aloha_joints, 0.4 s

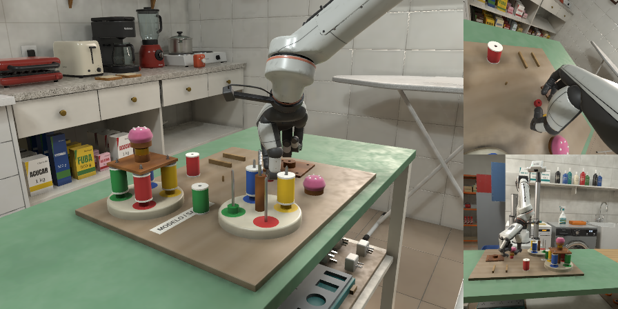R joints -1 7 120 -60 46 76, 590 -84 24, -1 1 -100, 61 -80 -1, 23, tips 24 35 154, 24 98 157, 9 62 105, -14 58 94, -31 55 85. Torso joints 370. Camera 157 641 339, 57 -76 -30, -81 -59 -2
[-0.014, 0.130, 2.096, -1.052, 0.804, 1.331, 0.17, 0.024, 0.035, 0.154, 0.024, 0.098, 0.157, 0.009, 0.062, 0.105, -0.014, 0.058, 0.094, -0.031, 0.055, 0.085, 0.370]

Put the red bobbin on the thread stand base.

[-0.020, 0.139, 2.115, -1.095, 0.781, 1.387, 0.12, 0.025, 0.040, 0.154, 0.025, 0.093, 0.157, 0.009, 0.062, 0.105, -0.014, 0.058, 0.094, -0.030, 0.055, 0.085, 0.370]
